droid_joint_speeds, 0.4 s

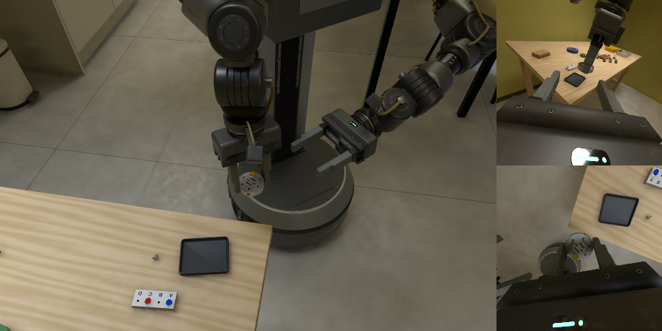R joints -37 136 19 114 -47 15 -30, 484 -437 151, 12 -2 -99, -8 -100 1, 49. L joints 67 -6 -87 75 -6 3 -115, 500 -317 164, 6 -99 -10, -100 -6 -2, 70. Torso joints 669. Camera 888 -637 707, -59 29 -75, 47 88 -3

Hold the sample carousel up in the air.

[-0.16, 0.06, 0.48, -0.06, -0.24, 0.09, -0.23, 0.64, -0.10, -0.05, 0.01, -0.02, 0.12, -0.09, -0.04, 0.36, -0.003]
